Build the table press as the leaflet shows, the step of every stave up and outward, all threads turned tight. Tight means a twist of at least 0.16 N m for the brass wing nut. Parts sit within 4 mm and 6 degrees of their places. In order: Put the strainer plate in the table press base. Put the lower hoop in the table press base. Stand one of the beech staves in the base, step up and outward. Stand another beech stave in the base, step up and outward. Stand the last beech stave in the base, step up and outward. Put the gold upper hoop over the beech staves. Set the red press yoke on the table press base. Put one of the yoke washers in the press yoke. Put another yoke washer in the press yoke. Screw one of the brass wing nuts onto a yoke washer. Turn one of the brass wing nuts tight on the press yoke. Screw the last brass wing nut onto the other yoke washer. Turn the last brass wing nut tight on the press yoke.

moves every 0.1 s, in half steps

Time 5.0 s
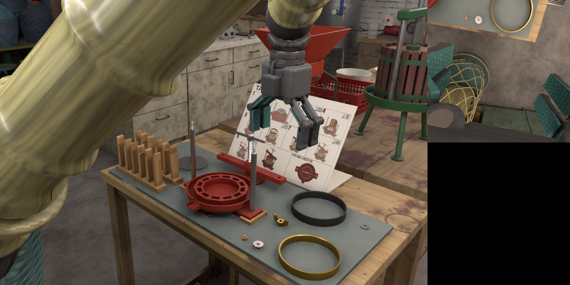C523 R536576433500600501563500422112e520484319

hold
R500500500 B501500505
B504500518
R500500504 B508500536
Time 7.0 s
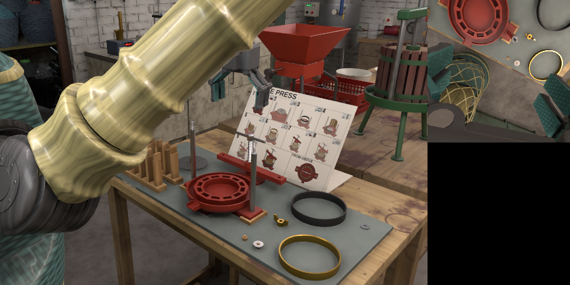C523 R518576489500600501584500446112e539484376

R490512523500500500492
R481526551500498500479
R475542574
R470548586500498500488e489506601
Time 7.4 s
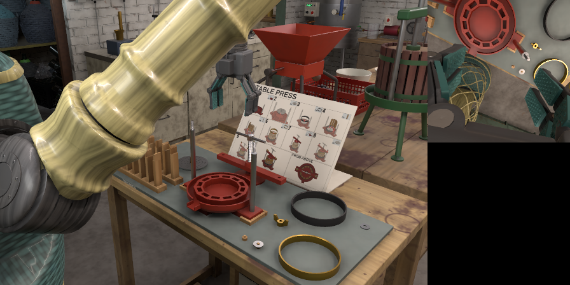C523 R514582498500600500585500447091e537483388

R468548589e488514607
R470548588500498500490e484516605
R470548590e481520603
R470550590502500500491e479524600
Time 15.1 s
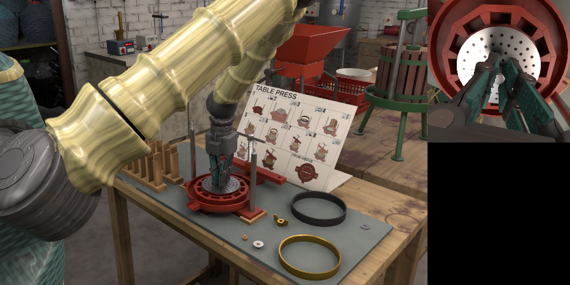C523 R507642514499600500587501451011e537503431

R498510500
R498506500
hold
hold
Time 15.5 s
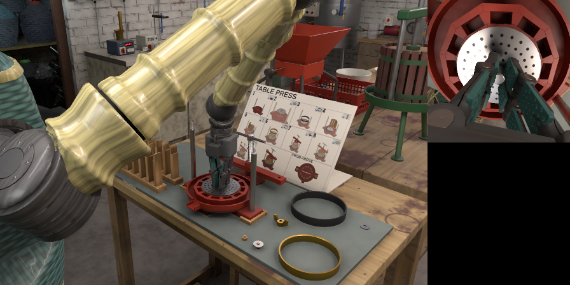C523 R506644514499600500587501451011e537503432

R500504500500500500518
hold
hold
hold
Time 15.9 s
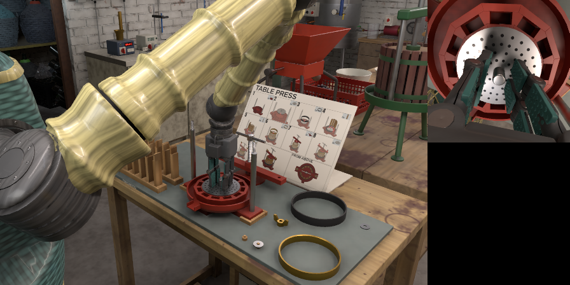C523 R507644514499600500587501451030e537504432

R500484500500498500500
R502456500500494500500e504484474
R518438500500486500500e516484455
R545436496500478500500e528494440
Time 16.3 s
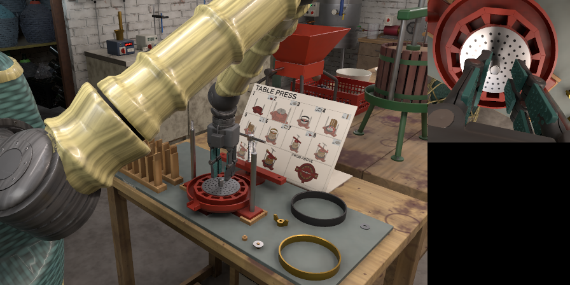C523 R509634514500600501591500458030e538501427

R573446493500474500500e538506433
R591462490500474500500e542518436
R603476491500476500500e543526442
R605486492500480500500e539532449
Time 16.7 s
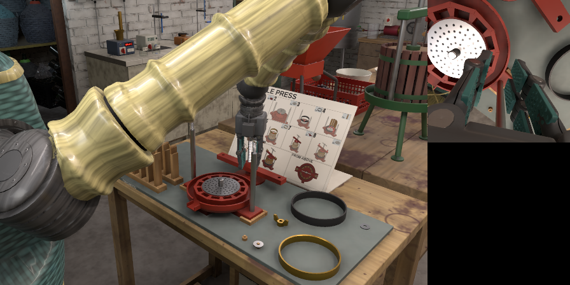C523 R530627512499600501597501476030e547504413

R607494492500480500500e534532457
R609498490500482498500e532534463
R607500490500482498500e529532467
R605500490500482498500e527534472
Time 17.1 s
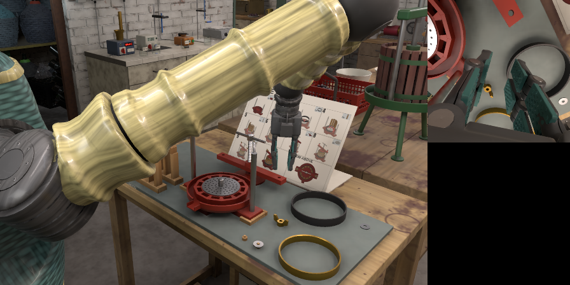C523 R551626510499600501599501489030e555512404

R607502490500482498500e524534476
R607506490500482498500e522536482
R607508492500480498500e519538486
R605510492500478500500e519540492
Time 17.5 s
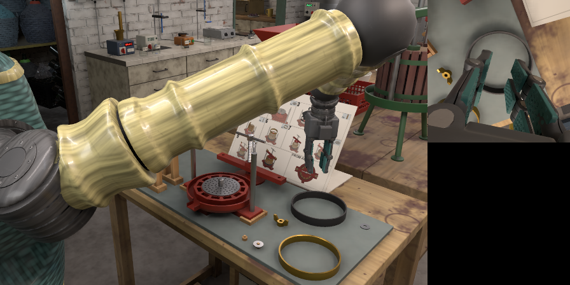C523 R575627508499600501600501503030e560520399

R597514493500476500500e516538495
R581520493500476498500e514536501
R559524495500476498500
R532524497500480498500
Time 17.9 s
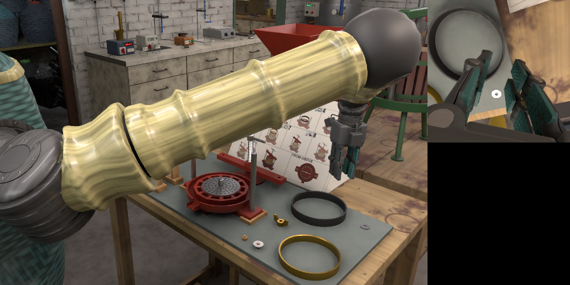C523 R593631506498600500598501521030e563529399

R512518499500486498500
hold
hold
hold
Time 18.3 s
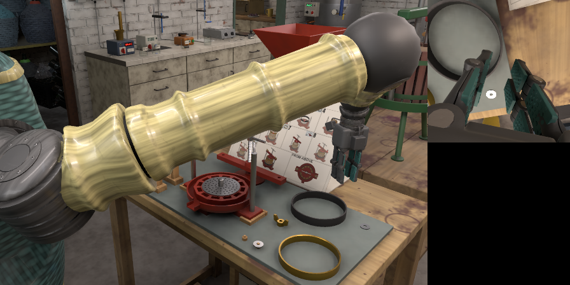C523 R595634506499600500596501527030e563530399

hold
hold
hold
R498498502
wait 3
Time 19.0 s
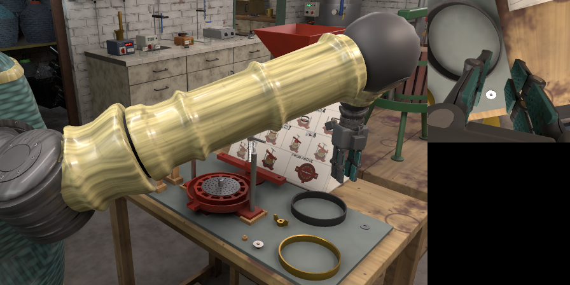C523 R595634506499600500596501527030e563530400

R500520498
R501544494
R501564494
R500568496e507532507
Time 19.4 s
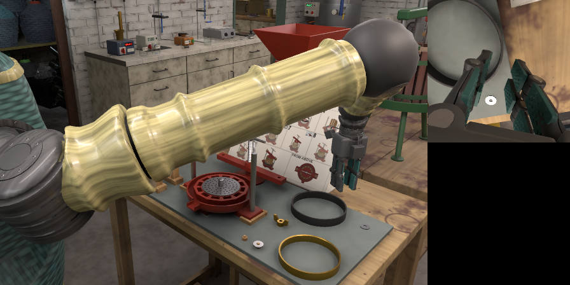C523 R595642506499600500596501527030e564533401

R500564498502500498500e508532505
R500552498e505526509
R498538498500500500500e503520508
R498522500
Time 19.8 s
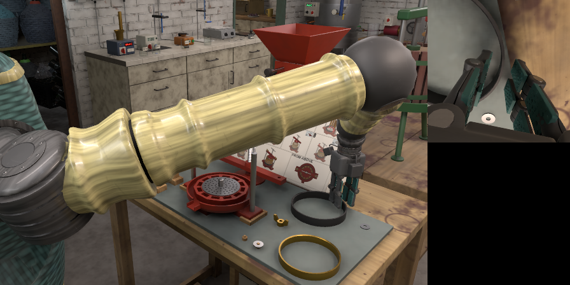C523 R596654505500600501596500527030e565539403

R498510500
R498502500
hold
hold
R498498500500500500470
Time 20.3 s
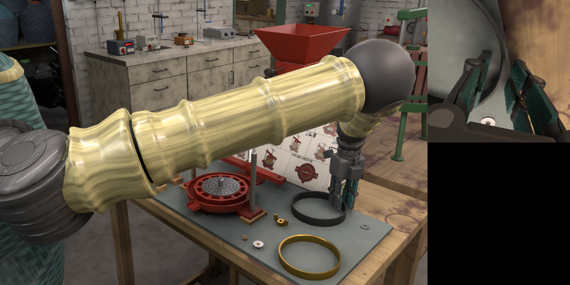C523 R596656505500600501596500527030e565540404

hold
hold
hold
hold
hold
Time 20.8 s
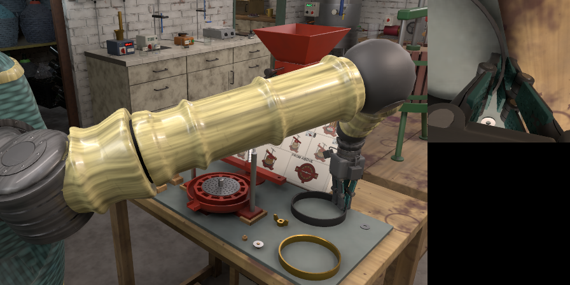C523 R596656505499600501596500527007e565540404

R496484502
R494460503
R475440510
R446432519e490462497
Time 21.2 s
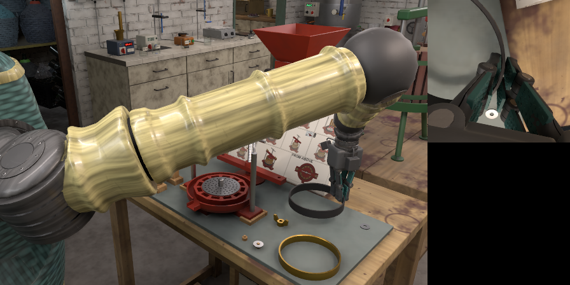C523 R592647507500600501596500527007e564536402

R421440531e485460507
R410454538e482464520
R404464539e479466528
R402468539e479468532
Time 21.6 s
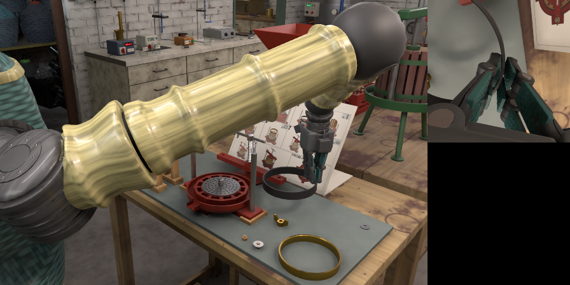C523 R572638514501600501596499527007e561527406

R400472537e479472534
R396474535e477470534
R395478527e475470532
R394480522e475470530
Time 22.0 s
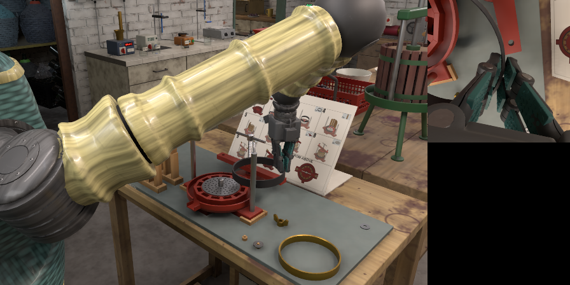C523 R550633521501600501596499527007e555520414

R394484512e478472526
R393488502e478472522
R406498491e482480516
R427510483e489490511
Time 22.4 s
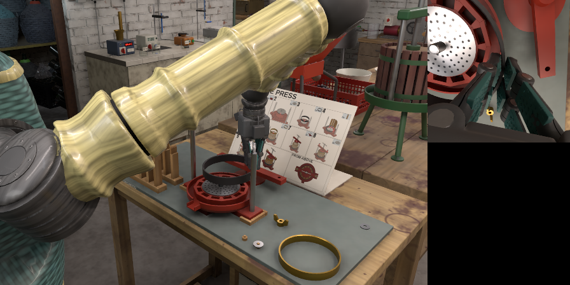C523 R528632521501600501596499527007e550513419

R453520484
R481526492
R496520498
R500508498
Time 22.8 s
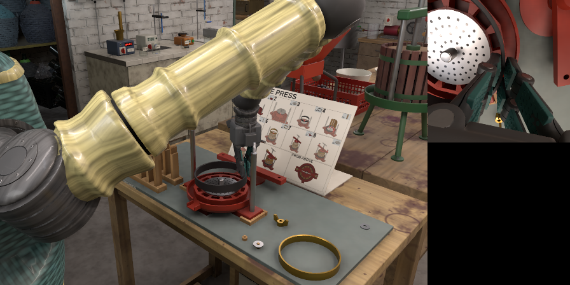C523 R524637519500600501596500527007e549514421

hold
hold
hold
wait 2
R500498500
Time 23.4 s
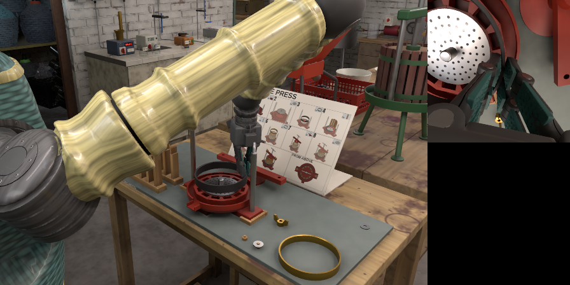C523 R524637519500600501596500527007e549514421

R500498500500500502500
hold
hold
R498510498500500502500
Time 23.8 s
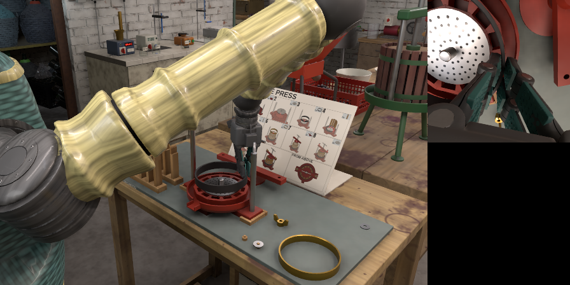C523 R525637519500600501596500527007e549514421

R498520498498500504500
R500522500
R500516500500500504500
R498514500
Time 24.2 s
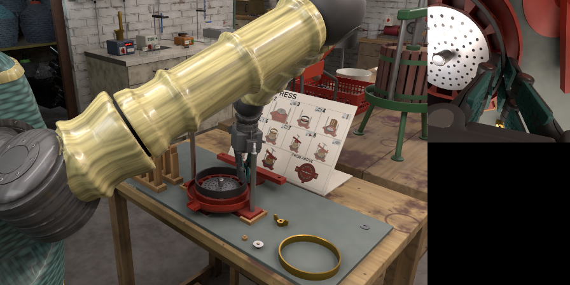C523 R525642519498600500596502527007e550517423

R498510500e504512502
R500506500e504508500
Re502504500
hold
hold
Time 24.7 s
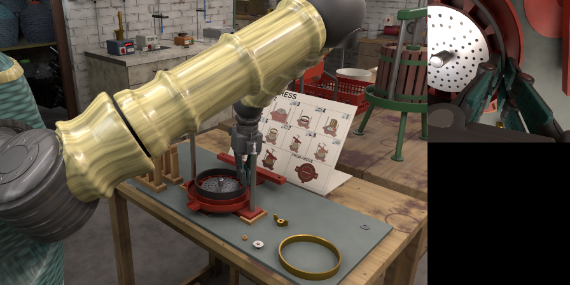C523 R525643519498600500596502527007e550518423

R500504500500500498514
hold
hold
hold
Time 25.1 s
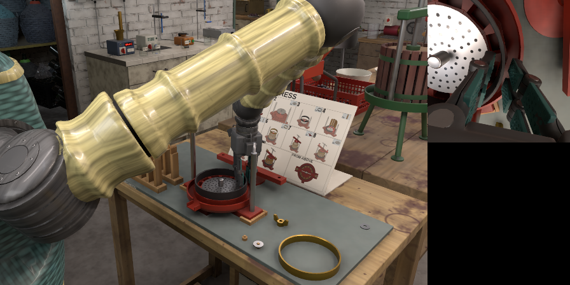C523 R525644519498600500596501527022e550517423

R498482500500502500500e503498490
R498456500500504500500
R493434505500512500500
R483424514500526500500
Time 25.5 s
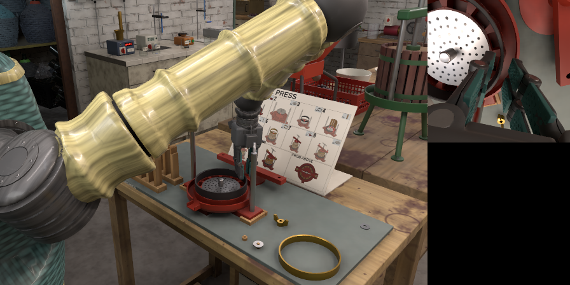C523 R524636519498600501597502523022e549513420

R469430531500534500500e471458511
R457440548498536500500e463464533
R446452563498536500500e453470556
R437460575500536500500e446476567
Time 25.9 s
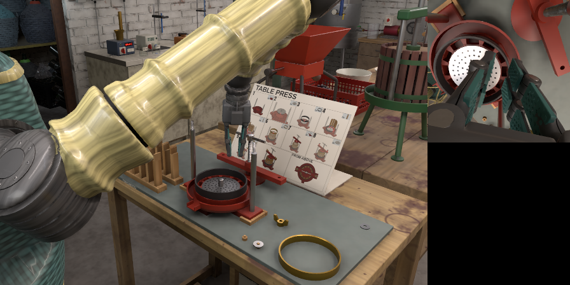C523 R515622529498600501600502496022e541505427

R431468576500534498500e441480571
R427472574500532498500
R420478567500534500500
R413482556500534500500e432482560
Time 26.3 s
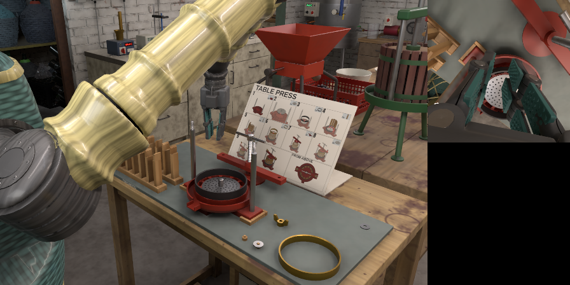C523 R499616545499600500596501471022e527501443

R406486542500536500500e433478550
R408490520502536500500e436472538
R414498500502536500500e439468527
R423508485500534500500e446470517
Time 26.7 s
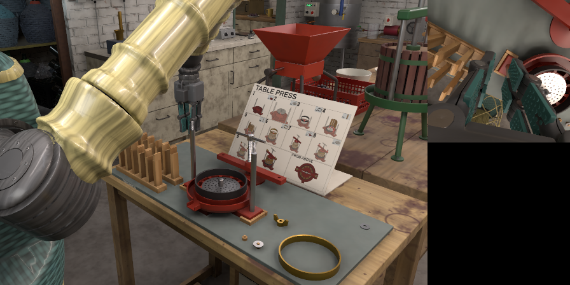C523 R479615550499600501584501446022e512495452

R444514481500530500500e459478512
R469518485500526500500
R489514491500518500500
R496506496
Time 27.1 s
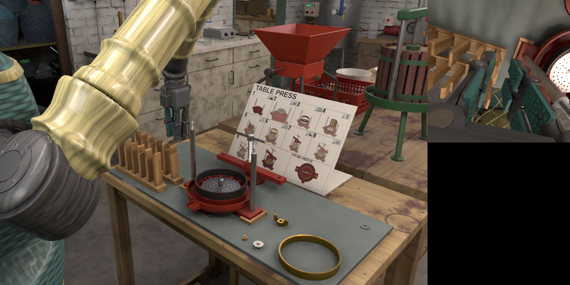C523 R471618547500600501573500431022e505491454

hold
hold
hold
R498518500
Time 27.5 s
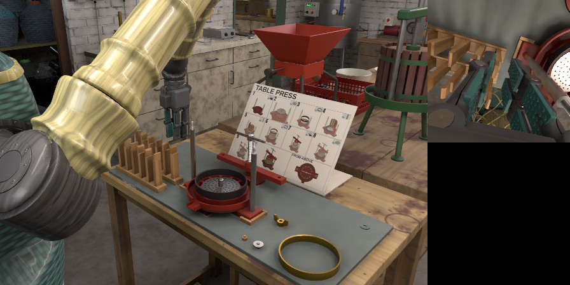C523 R471618547500600501572501430022e505491454

R498534500
R498542500
R500540500e505522516
R498532500e507520513
